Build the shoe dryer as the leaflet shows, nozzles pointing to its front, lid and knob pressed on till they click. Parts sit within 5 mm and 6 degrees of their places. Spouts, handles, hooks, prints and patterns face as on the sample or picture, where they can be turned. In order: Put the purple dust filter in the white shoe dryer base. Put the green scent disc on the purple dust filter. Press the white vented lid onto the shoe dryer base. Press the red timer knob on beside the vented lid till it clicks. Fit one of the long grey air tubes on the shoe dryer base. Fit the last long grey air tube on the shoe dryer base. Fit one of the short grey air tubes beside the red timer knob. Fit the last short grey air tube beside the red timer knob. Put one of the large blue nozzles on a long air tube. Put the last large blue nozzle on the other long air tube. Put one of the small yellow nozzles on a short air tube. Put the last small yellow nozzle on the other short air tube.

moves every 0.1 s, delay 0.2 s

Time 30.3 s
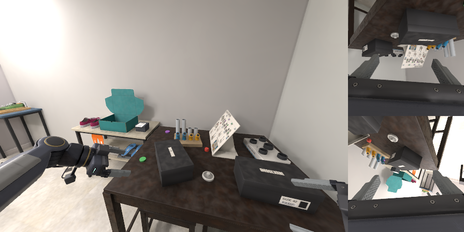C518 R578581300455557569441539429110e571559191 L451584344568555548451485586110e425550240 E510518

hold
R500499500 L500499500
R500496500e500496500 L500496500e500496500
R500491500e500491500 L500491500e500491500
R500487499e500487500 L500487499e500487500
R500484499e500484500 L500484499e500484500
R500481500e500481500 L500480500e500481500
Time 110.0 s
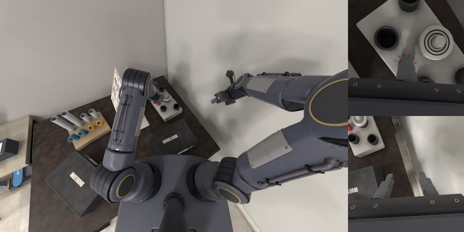C559 R561629349487591541595500530053e560527265 L468688398505590543599501487000e466573326 E500559

L500503498
L500496498
L500486497
L499474495500500499540
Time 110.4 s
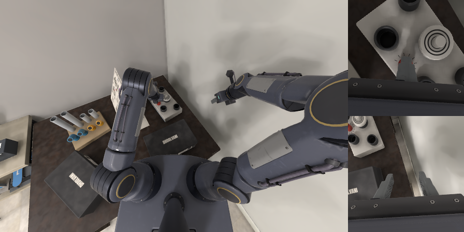C559 R561629349487591540595500530053e560527264 L468688396505591541599500487000e467572324 E500559

L496460494501500499540
L493451494500500500540e503469479
L487446494499498500540
L482446492499495500540
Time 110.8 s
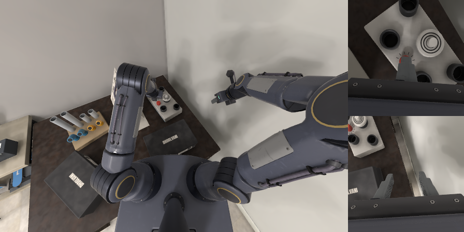C559 R561629349487591540595500530053e560527263 L467676394506591541599500487000e466565320 E500559

L473449490498491501540
L468454488497488501500
L462458486497486501500
L457463485497485501500
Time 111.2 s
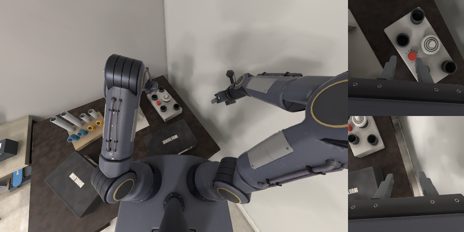C559 R561629349487591540595500530053e560527264 L458654391501592540600500496046e467552309 E500559

L453468484497484501500
L451472483498483502500e499492490
L448476482498482502500e500495493
L447480481498482502500
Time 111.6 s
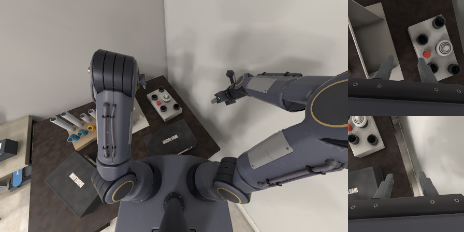C559 R561629349487591540595500530053e560527264 L440639385492593535598501518050e466545301 E500559

L446485482499482503500
L445487481499482503500
L444490481499481503500
L444492482500481503500
